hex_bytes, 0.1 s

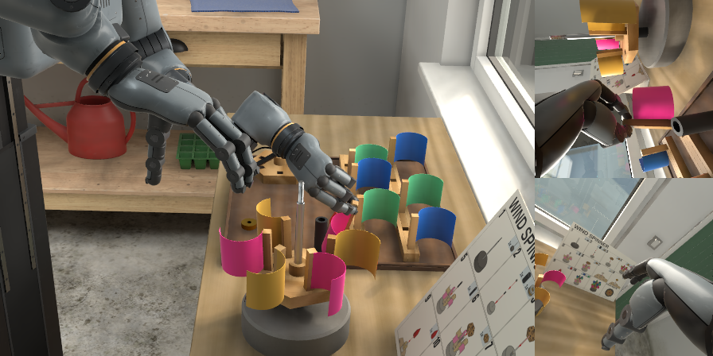R -70 433 832, 21 98 -7, 93 -22 -29, 96, tips 17 -13 122, 29 106 123, 6 107 125, -18 107 121. L 155 680 1207, 82 57 -1, -8 12 99, 0, tips 15 -35 122, 24 -56 123, 6 -45 64, -14 -43 56. Base. Camera 812, 1 47 88, 100 -2 0

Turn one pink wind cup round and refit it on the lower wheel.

8008008008008008000008008008008008008008008008008008008007A87F57BE7EF81B7FBFFF800800800800800800800800800800800800800800800
